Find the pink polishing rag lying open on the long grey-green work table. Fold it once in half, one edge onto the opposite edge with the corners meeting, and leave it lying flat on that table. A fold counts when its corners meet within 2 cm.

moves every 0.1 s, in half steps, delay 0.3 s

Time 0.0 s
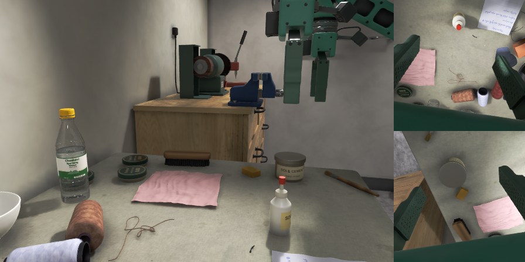C512 R572520434500600500474500404104e659493420 L538514377500600500473500404104e600485314

hold
B500495500
B500482500
B500468500
B500463500
B500471500
B500486500
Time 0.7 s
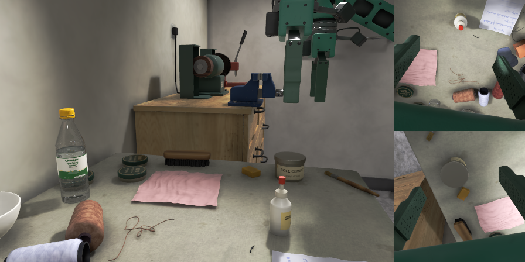C512 R573520437499600500474500404104e659493422 L539514380500600500473500404104e601485317

hold
hold
hold
hold
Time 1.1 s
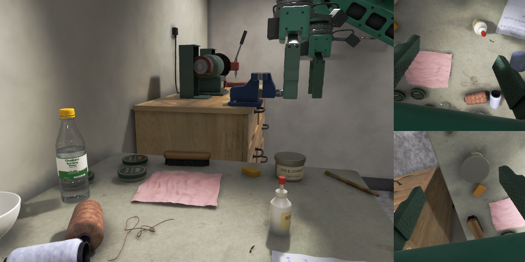C512 R576520449500600500474500404104e663493434 L542514393500600500473500404104e604485329

hold
hold
R485500499500494500460 L490500502500494500460
R469500503500486500460 L477500506500486500460
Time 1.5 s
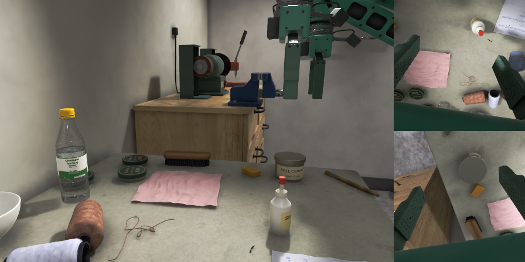C512 R576520448500600500474500404104e662493434 L542514391500600500473500404104e604485329

R439500503500474500460 L454500513500474500460e469504526
R416500503500464500500 L436500517500464500500e456504538
R395500505500454500460 L418502522500454500500
R385498506501448502460e391496517 L413502524501448502460
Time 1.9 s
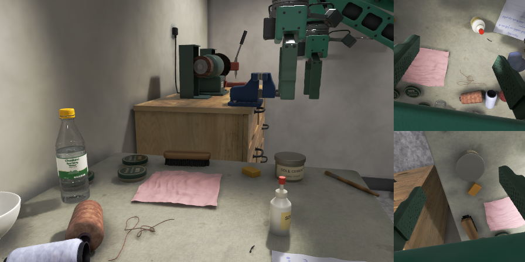C512 R572520448500600500480500402101e660493434 L539514392500600500479500402104e602485330

R380500504501446502460e389490516 L411506525501446502460
R378500505501446502460e388484514 L409506525501446502460
R378502505499446503460e390480513 L409506525501446502460
R378502505499446503463e393474512 L409508525501446502460e463494522
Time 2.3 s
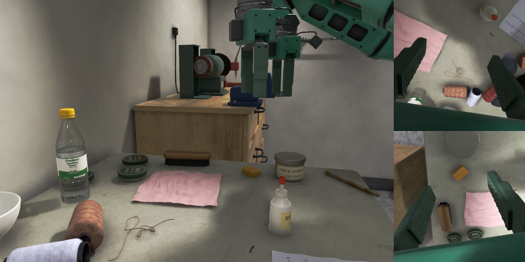C512 R551520449500600500512500401067e641493437 L523514396501600500512500401082e592484338

R378502505501446502500e395468509 L411510525501446502464e468496518
R380502504501446502500 L409512525500448500500e432470536
R381504506501446502500e395466509 L409512525499448498500e428466537
R381504506499448503500e400460507 L409510525500448500500
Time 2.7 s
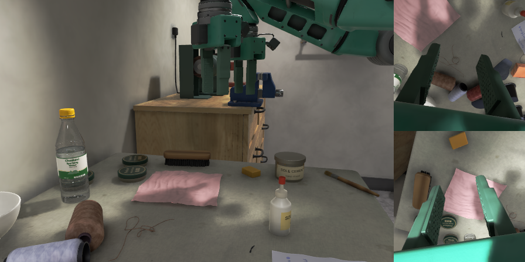C512 R524521450501600500552499415034e613486440 L503516402499600500552501415041e576480348

R383502507499450503500 L415512523501448502500
R389506505501450502500 L419516524501450502500
R395502505501452502500 L423514522501454502500
R403504504501456502500 L427514521501458502500
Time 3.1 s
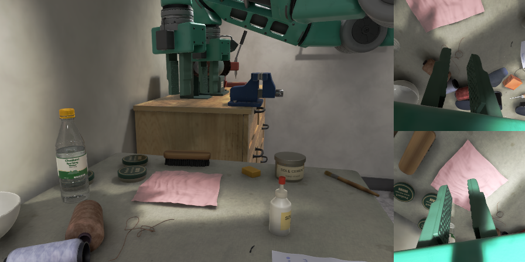C512 R503521451501600499576499435023e597481442 L487518406501600500576499436023e565474353

R410504504499460503500 L434514518501460502500
R419506505499466503500 L442512517501464502500
R431504504501470502500 L450510514501470502500
R450504504501478504500 L464508511501478502500
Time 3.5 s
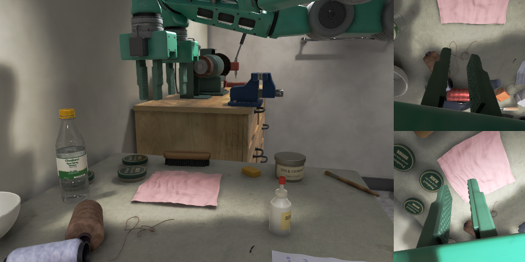C512 R483522452501600500593499463023e577472443 L472521410501600500593499463023e553465359

R468502501501486504500 L477506506501486502500
R487504500
R496502500500498500500
hold
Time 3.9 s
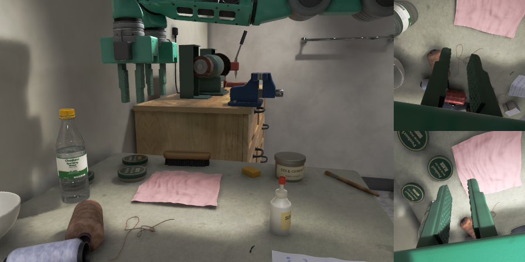C512 R470522453500600500598500481023e565460444 L463522413500600500598499482023e544455363

R498500501
Le499518503
Le499518503
hold
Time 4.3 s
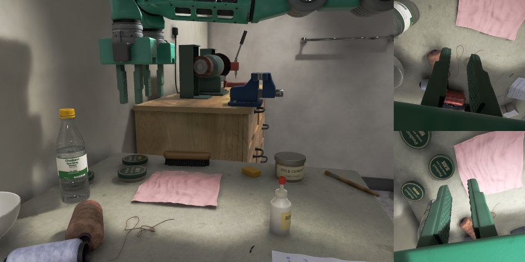C512 R469523452500600500598500483023e563457444 L462523413500600500599500483023e543454364

hold
hold
R500504500 L500504500e502508499
R500512500e502520499 L500514500e500518500
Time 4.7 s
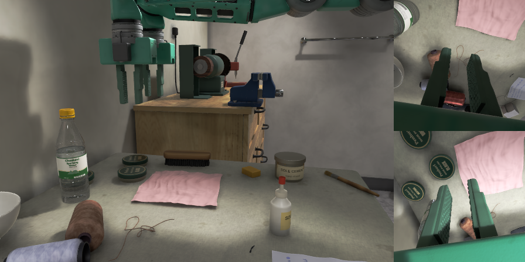C512 R469523453500600500598500483023e563457444 L462523413500600500599500483023e543456364

R502526499e502532499 L500526500e500528500
R502538499e502540499 L500536500e500538500
R500548500e500546500 L500546500e500548500
R498556501e500554500 L500558500e500556500
R500564500e500556500 L500564500e498556501
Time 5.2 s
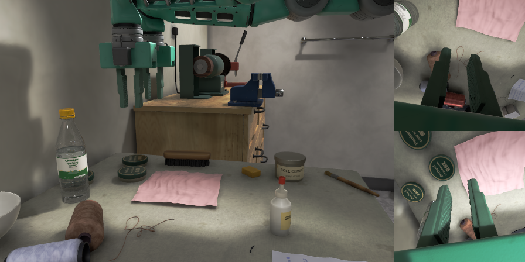C512 R469526453500600500598500483023e563461444 L462526413500600500599500483023e543459364

R500558500e500552500 L500558500e498552501
R500550500e502548499 L500550500e500550500
R498542501e500546500 L500544500e500546500
R500544500e500546500 L500544500e500546500
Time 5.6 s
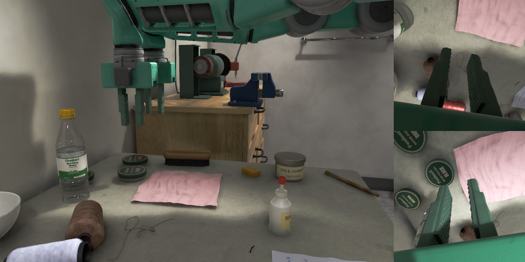C512 R469537452500600500598500483023e563471444 L462537413500600500599500483023e543469364

R500546500e500546500 L500546500e500544500
R500544500e500544500 L500544500e498544501
R500548500e500546500 L500546500e498546501
R500544500e502546499 L500544500e500546500
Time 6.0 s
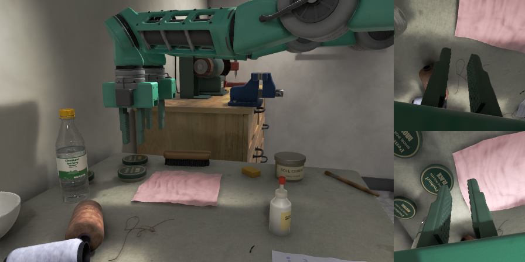C512 R469547453500600500598500483023e563481444 L462547413500600500599500483023e543479364

R500544500e502544499 L500544500e500544500
R500542500e500542500 L500542500e500544500
R500542500e500542500 L500540500e500542500
R500540500e500542500 L498540501e500540500
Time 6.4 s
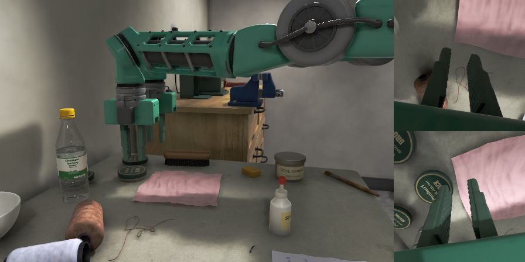C512 R469556453500600500598500483023e563490444 L462556413500600500599500483023e543488364

R500534500e500540500 L500538500e500540500
R500526500e500534500 L500526500e500534500
Le500522500
hold
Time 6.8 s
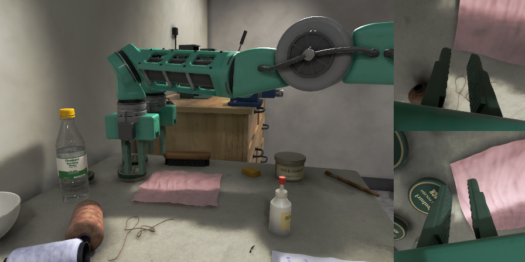C512 R469564453500600500598500483023e563499444 L462564413500600500599500483023e543497364

hold
R500502500
hold
hold
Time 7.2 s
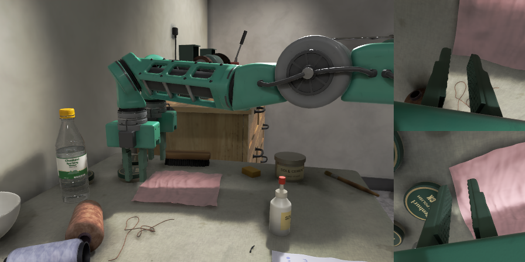C512 R469568453500600500598500483023e563503444 L462568413500600500599500483023e543502364

R502508499 L503510497
R501518497500498500500 L505518496
R505534496 L508534493500498500500
R506544498500498500500 L509546490
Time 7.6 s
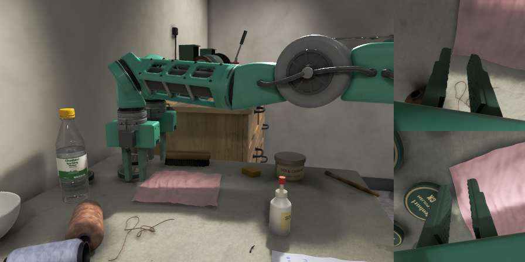C512 R469568453500600500598500483023e563503444 L462568413500600500599500483023e543502364

R506548498500498500500 L508550493500498500500
R504544499 L505544496500498500500
R500532500501498502500 L502530499
R498520501 L500518500
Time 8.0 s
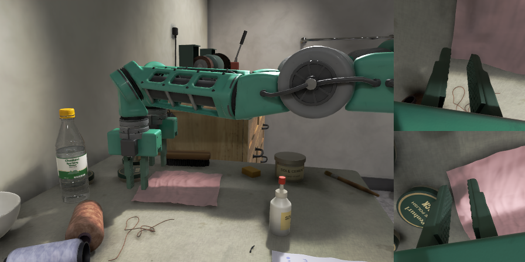C512 R470574452500600500599500484023e564506444 L464574412500600500599500484023e544506363

L500510500
R502510499
hold
hold
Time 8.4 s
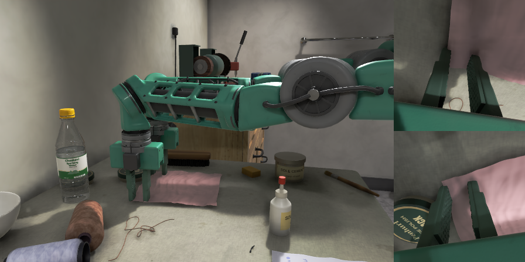C512 R470580452499600500599501485023e564509444 L464580411500600500599500485023e545509362

R502512499500500500490 L502514499500500500490
R502516499500500500490 L502516499500500500490
R502516499500500500490 L502516499500500500490
hold
R504516499499500498490 L501516497500500500490
R506514498499500498493 L505514496500500500493
R506512498500500500494 L505512496499500498494
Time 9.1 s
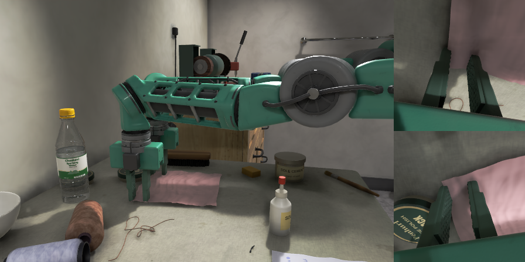C512 R470580452499600500599501485021e564508444 L464580411500600500599500485021e545509362

hold
hold
R508508499499500498500
hold
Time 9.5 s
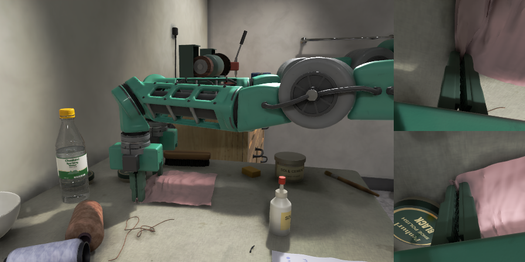C512 R469580452499600500599501485002e564508444 L464581412500600500599500485002e545509362

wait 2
R506500500500500500500 L506500498499500503500
R510488498500500504500 L509490497500500506500
R518468497502500510500 L518470497502500510500
R526454497503500514500 L526454497503500514500
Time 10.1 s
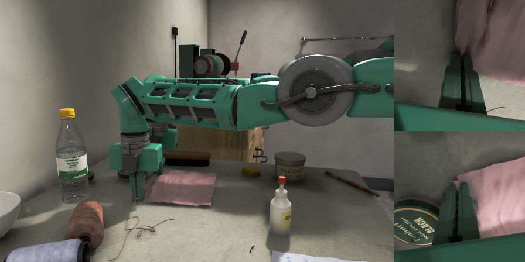C512 R470580452499600500599501485002e564509444 L464581412500600500599500485002e544508363

R540448494503500518500 L538448494503500518500
R552452491503500520500 L552452491503500520500
R567464490504500522500 L567462490502500523500
R574478487503500520500 L574478487501500521500
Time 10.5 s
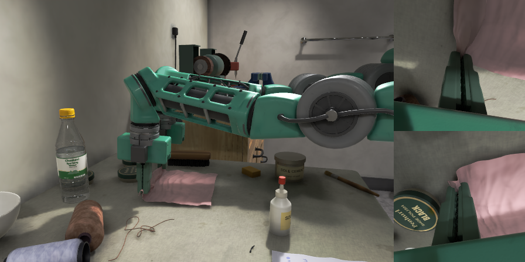C512 R473574452492600501599509485002e571518443 L467574411492600502598508485002e551516360

R577494489503500520500e598578489 L576494487501500521500e550534479
R573508490503500520500e557546494 L572510488503500520500e583568460
R565526491503500520500 L567526490504500522500
R559536491503500520500 L560538488503500520500
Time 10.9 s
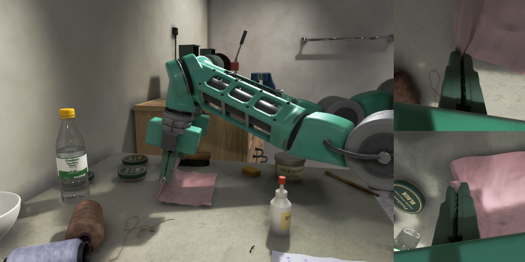C512 R487567449476597504596524486002e589533441 L481567409477597503596524485002e567529354

R548542493503500518500 L544540492502500516500
R530540495501500515500 L528542496501500515500
R513530500502500510500 L512532498502500510500
R504520500500500506500 L506520500500500506500
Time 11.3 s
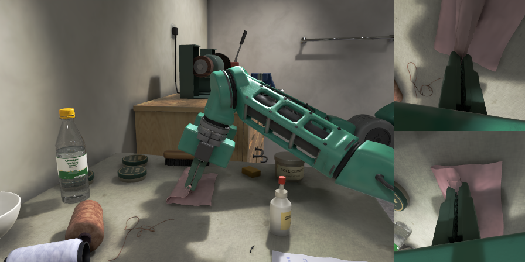C512 R501573447462592506591539486002e613547439 L495573407462592506591538486002e586543344

R502510499 L502512499
hold
hold
hold
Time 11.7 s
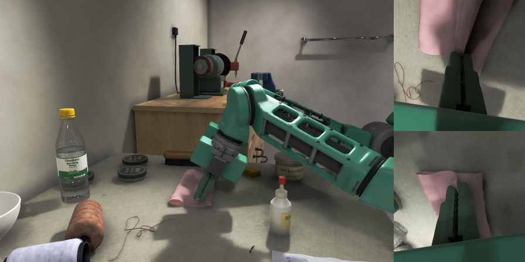C512 R503577447457590506589543486002e619550439 L497577406457590506589543486002e590546341

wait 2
R500496500500500500532 L500494500500500500532
R500492500 L500490500
R500484500500500496500 L500484500500500496500
R500480500499500492500 L500482500498500490500
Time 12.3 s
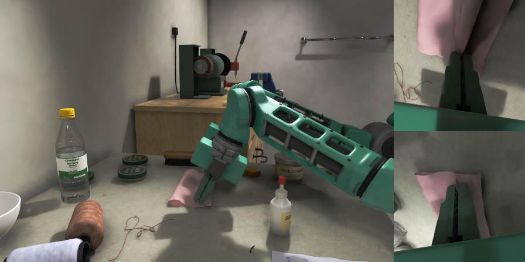C512 R503577447457590506589543486002e620550439 L497578406457590506589543486002e591546340

R494480500497500480500e450480504 L496480501497500480500
R490484502494500468500e421470506 L491482503495500470500
R474488505494500462500e403452508 L476488505495500463500e463470522
R466498506494500462500e438466506 L465498504494500460500e418446543
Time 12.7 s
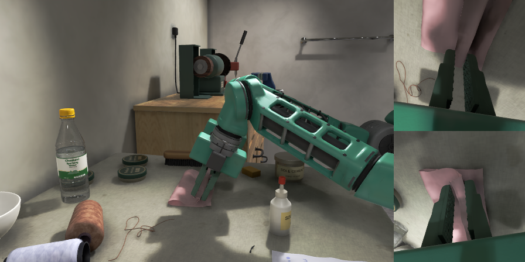C512 R503574447461592506591540486021e618549439 L497575406461592506591539486018e589545342

R468514506494500462500e405436510 L466516506493500458500e445464529
R474528505494500462500 L474526505494500462500
R484530504497500474500 L487534500497500475500
R498532501 L496528500498500490500
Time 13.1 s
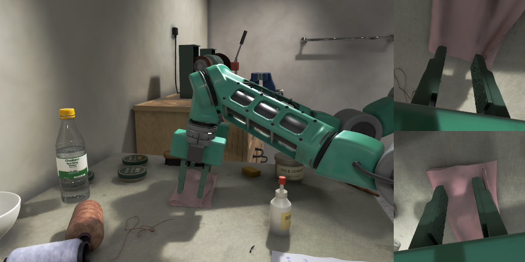C512 R499573448484599502598516485034e601541440 L492573407486599502598514485034e577536349

R509518497 L508518499
R514506497 L515506499
R516496496 L518498497
R524494495 L524494495
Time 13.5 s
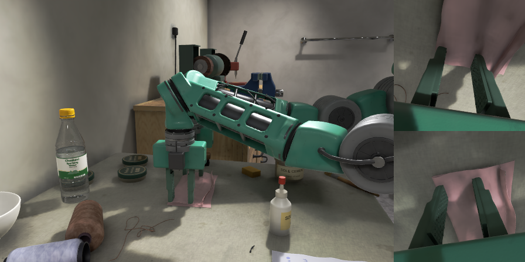C512 R495579448500600500599500485034e588532441 L489579407500600500599500485034e566530354

R536496493 L534494494
R544500492 L542500493
R537506495 L537506495
R525508497 L526510497
